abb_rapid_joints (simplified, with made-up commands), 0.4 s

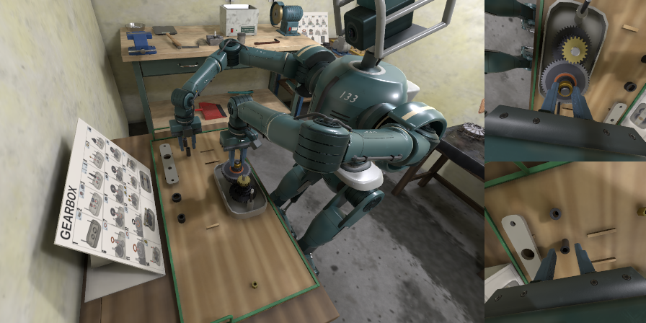R joints 94 43 -109 85 -86 74 -49, 521 -250 61, 0 0 -100, -100 0 0, 36. L joints 105 6 -106 96 -77 75 -4, 391 -44 128, 0 0 -100, 100 0 0, 26. Torso joints 362. Base. Camera 622 505 676, -31 -67 -68, -93 36 7
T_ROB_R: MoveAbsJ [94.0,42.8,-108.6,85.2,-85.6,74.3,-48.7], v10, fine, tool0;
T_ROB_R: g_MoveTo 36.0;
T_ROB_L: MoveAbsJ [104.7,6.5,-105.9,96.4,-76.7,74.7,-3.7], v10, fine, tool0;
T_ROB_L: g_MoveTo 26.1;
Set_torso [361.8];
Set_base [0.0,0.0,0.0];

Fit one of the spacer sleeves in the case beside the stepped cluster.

T_ROB_R: MoveAbsJ [92.2,42.4,-109.0,84.3,-86.6,72.6,-48.9], v50, fine, tool0;
T_ROB_L: MoveAbsJ [104.4,6.4,-106.2,96.4,-77.0,74.4,-3.7], v10, fine, tool0;
T_ROB_L: g_MoveTo 0.0;
Set_base [-0.1,0.0,0.0];
